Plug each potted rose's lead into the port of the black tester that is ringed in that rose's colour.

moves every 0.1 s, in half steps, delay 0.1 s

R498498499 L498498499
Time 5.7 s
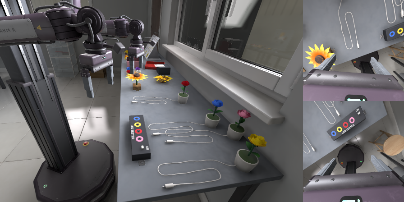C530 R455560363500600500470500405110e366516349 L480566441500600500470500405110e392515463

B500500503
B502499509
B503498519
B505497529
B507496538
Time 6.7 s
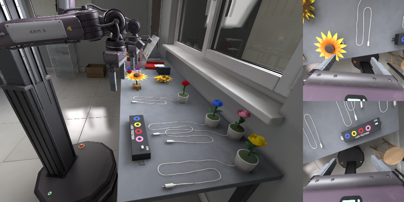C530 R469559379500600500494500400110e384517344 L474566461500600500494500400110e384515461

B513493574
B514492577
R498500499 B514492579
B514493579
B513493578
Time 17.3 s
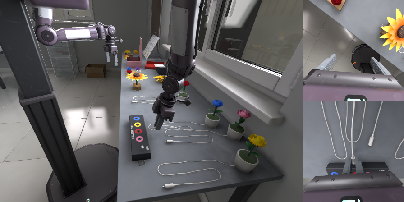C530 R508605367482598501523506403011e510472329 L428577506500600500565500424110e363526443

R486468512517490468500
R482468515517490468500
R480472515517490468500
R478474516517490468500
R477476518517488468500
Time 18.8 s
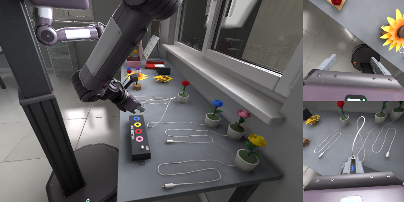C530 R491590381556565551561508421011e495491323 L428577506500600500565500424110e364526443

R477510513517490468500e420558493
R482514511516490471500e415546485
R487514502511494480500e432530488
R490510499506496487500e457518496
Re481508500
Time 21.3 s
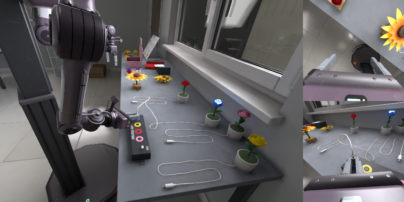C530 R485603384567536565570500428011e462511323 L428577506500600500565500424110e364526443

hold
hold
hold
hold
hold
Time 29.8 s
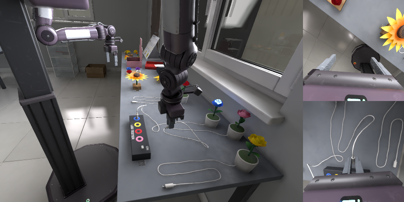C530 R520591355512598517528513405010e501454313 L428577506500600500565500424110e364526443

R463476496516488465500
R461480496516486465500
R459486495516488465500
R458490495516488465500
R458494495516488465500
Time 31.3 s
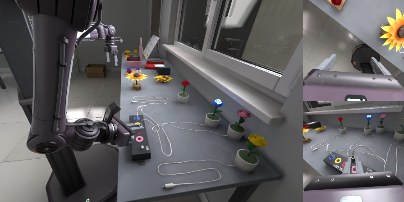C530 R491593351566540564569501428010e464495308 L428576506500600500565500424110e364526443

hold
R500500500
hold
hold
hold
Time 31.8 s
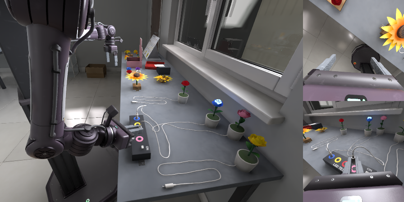C530 R491594350566538565570500429010e461497309 L428577506500600500565500424110e364525443

hold
hold
hold
R496512499
R494526498e468520508
R496526501e465520510
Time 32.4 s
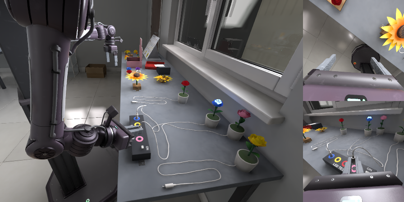C530 R491595350566538565570500429010e461498310 L428576506500600500565500424110e364525443

R496522501e473516510
R497518501e480514510
R498516499e485514508
R500514500e485512508
R500516500e484512510
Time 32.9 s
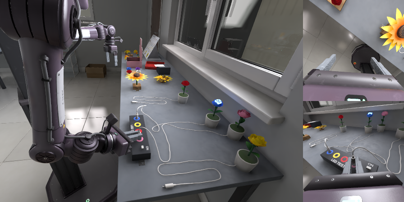C530 R491601350566537565570500429010e453502312 L428577506500600500565500424110e364526443

R498520499e486512510
R498522499e489512509
R500520500e494506504
hold
R498514499
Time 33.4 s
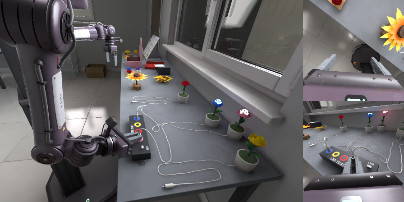C530 R491603350567535566570499429010e449505315 L428577506500600500565500424110e364525443

hold
R498512499
R498506499
R498500499
R498498499
hold
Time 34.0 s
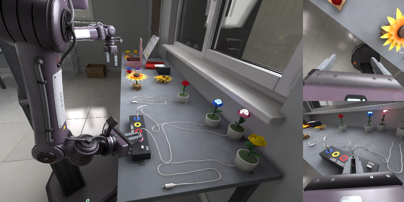C530 R491603350567537565570500428010e450504314 L428577506500600500565500424110e364526443

hold
hold
hold
R498498499500500500516
hold
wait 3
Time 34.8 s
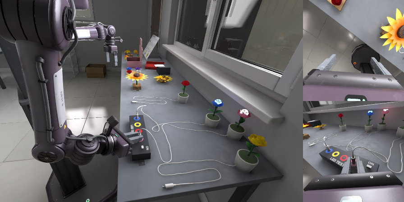C530 R491603350566538565570500429023e451503313 L428576506500600500565500424110e364525443

hold
R496496499497500501500
R494490494496502505500
R491480489494506513500
R489470482489508522500
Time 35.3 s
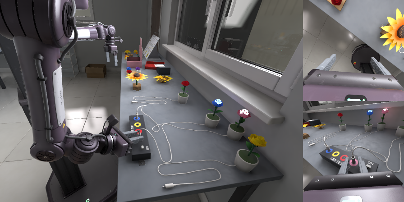C530 R490602350566540564569500428026e452500311 L428576506500600500565500424110e364525443

R493462477487510527500
R502458475486510531500
R511460474485510533500
R519466475486510531500
R524472472486510531500e599426520
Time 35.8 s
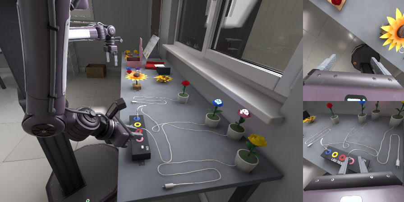C530 R490592343557564551561508421026e472478301 L428576506500600500565500424110e364525443

R528476467484510530500e602430535
R531480464484512530500
R531486462484512530500
R531492462484510530500
R533496462486510531500
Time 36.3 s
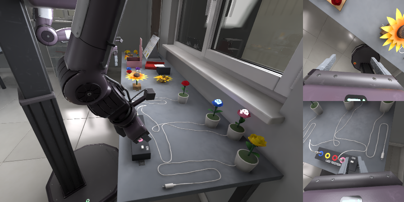C530 R498586333539585535549512414026e497458310 L428577506500600500565500424110e364526443

R531500462486510531500
R532504460483510532500
R531510462483512532500
R529514461484512530500
R525518462484510530500
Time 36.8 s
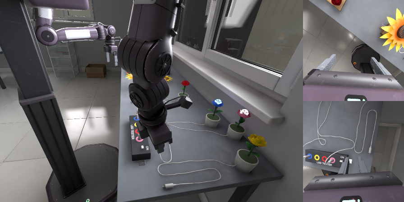C530 R508587322514597518536512407026e507446320 L428577506500600500565500424110e364526443

R525524462483510532500
R521528467484510530500
R516528471485510527500
R514528471484510524500
R511528474484510522500e440602457
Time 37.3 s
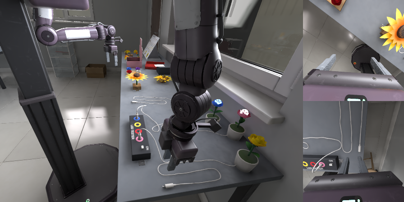C530 R515595313487599504524507403026e503452316 L428577506500600500565500424110e364526443

R504530476486510523500e449624483
R493536489490508524500
R489542496493506523500
R492536499493502515500
R494524500496500507500
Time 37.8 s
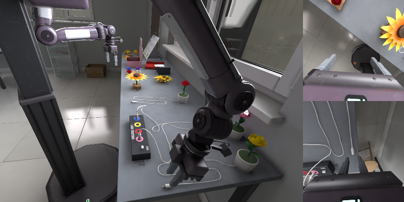C530 R517605308466594496514501401026e493482315 L428576506500600500565500424110e364525443

R495512496
R495504496
hold
hold
hold
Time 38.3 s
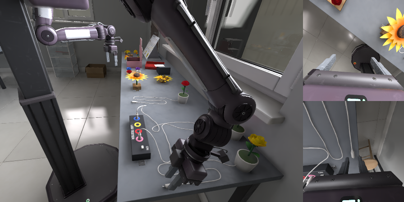C530 R516609308463593495514500401026e494488320 L428576506500600500565500424110e364525443

R503510503500498500500
R504520506
R503520505
R500516500
R497512501
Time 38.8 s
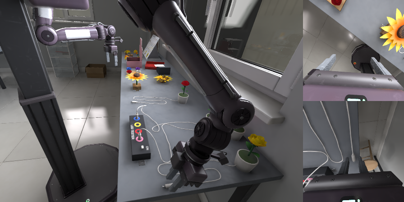C530 R518612309463593495515500401026e495493325 L428577506500600500565500424110e364525443

hold
hold
R496498499498500499474
hold
R497498501
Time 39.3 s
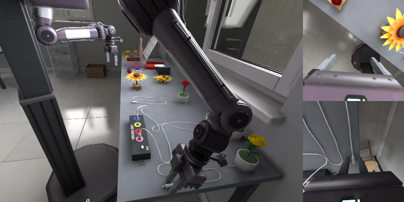C530 R518614309463593494515499401026e495495327 L428577506500600500565500424110e364525443

hold
hold
hold
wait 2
R499490502
R501478504
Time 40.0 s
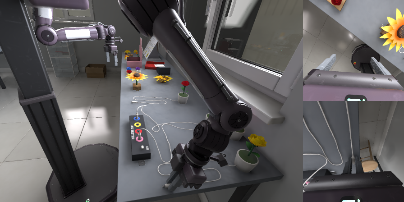C530 R518614309463593494515499401010e496495327 L428577506500600500565500424110e364525443

R504462508504498495500
R506450513506496489500
R504448520507494484500e493408437
R499450529511492478500e511386453
R493454540514492475500e526374477
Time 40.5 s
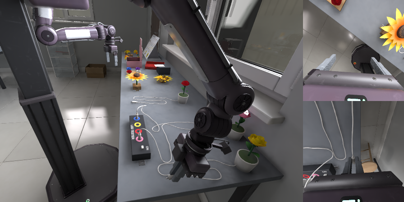C530 R520605311471595495518501402010e493480314 L428576506500600500565500424110e364526443

R486456548515490473500
R478460556518488470500
R473462558521488469500
R473466556519490468500
R474470553517490468500
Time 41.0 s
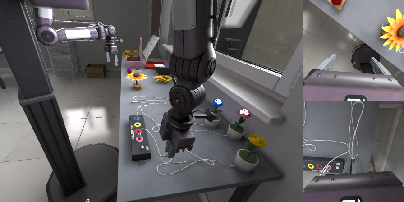C530 R516593324496600508529509405010e504449317 L428577506500600500565500424110e364526443

R472474552518490466500
R472478554518488466500
R469482555517488468500
R469484557517490468500
R467486556518490466500
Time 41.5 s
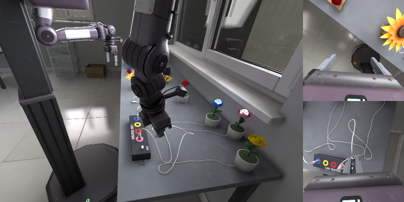C530 R509587339524594524542513410010e505447318 L428576506500600500565500424110e364526443

R466490554518488466500
R466494554517488468500
R466496552517490468500
R466498552518490466500
R464502553518488466500
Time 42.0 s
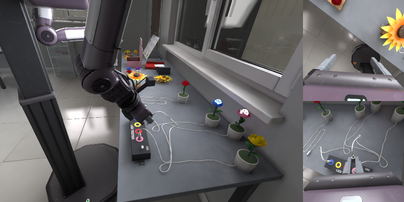C530 R500585355548577542554511417010e492464308 L428576506500600500565500424110e364526443

R464508551517488468500
R465514550517488468500
R465522543516490470500
R469528536516490470500
R476530528512490475500
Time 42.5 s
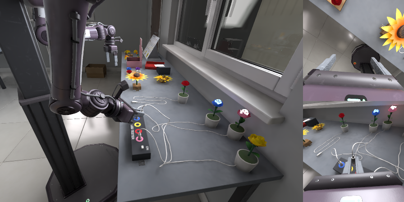C530 R491588368563551558566505425010e470487305 L428577506500600500565500424110e364526443

R484524518507494484500
R491514508505498491500
R495506503
hold
hold
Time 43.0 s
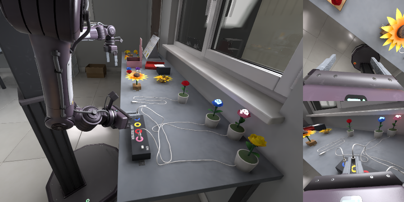C530 R487593373567537565570501428010e459499310 L428577506500600500565500424110e364526443

hold
hold
R498514499
R498528499
R498528499
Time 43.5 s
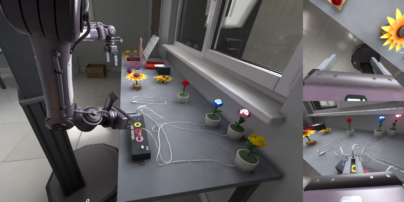C530 R487595373566537565570501428010e458499310 L428577506500600500565500424110e364526443

R498522499
R498518499
R498516499
R498516499
R498516499498500499500
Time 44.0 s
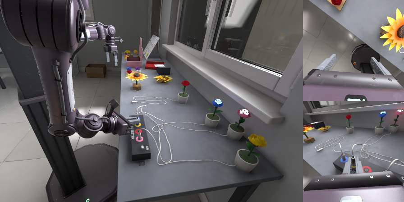C530 R487601373566537565570501428010e455504314 L428577506500600500565500424110e364526443

R498518499
R500520500
hold
hold
R501506498
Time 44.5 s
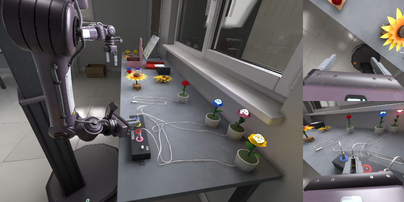C530 R487603373567535565570500428010e452506316 L428577506500600500565500424110e364526443

R501498498
R500496500
hold
hold
hold
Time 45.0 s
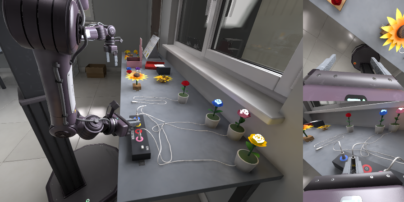C530 R487603373566538565570500428010e454505315 L428577506500600500565500424110e364526443

R498496499501500498516
hold
hold
hold
hold
hold
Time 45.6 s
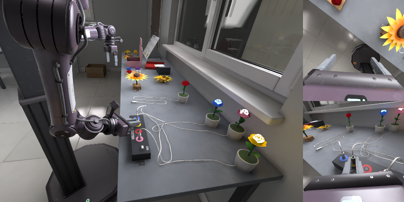C530 R487603373566537565570500428018e454505315 L428576506500600500565500424110e364526443

R498500499
hold
R497496497499500502500
R491490495498502508500
R487478494495506515500
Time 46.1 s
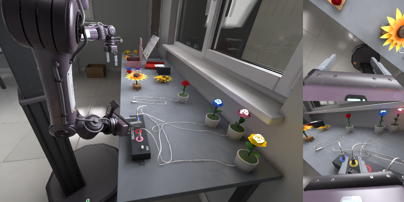C530 R487602372566538564569501428026e454504314 L428577506500600500565500424110e364526443

R485462499491510522500
R486454512489512528500
R491456529488514532500
R496460543488514532500
R500466552487512534500
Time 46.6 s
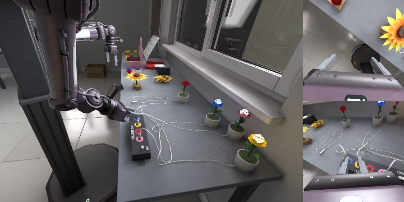C530 R484592376560560552560510420026e465491306 L428576506500600500565500424110e364526443

R502476558487512534500
R501482561488514532500
R501486561488514532500
R499490561487514534500
R500494559488514532500
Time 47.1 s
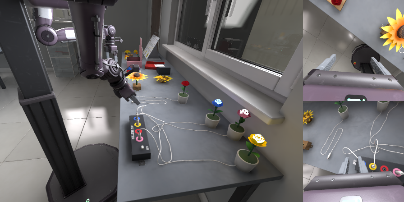C530 R485586392543582537545516412026e475486306 L428577506500600500565500424110e364526443

R498498556490512530500
R497502554490510530500
R496504549489510528500
R497506547489510526500
R496508545489510526500e422594552
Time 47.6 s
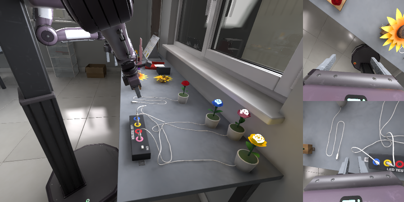C530 R486586407522595524529517406026e477494312 L428577506500600500565500424110e364526443

R494512544487510527500e402608580
R490516545486512529500e411606612
R490520549488512532500
R488524551488510532500
R484522541489508526500
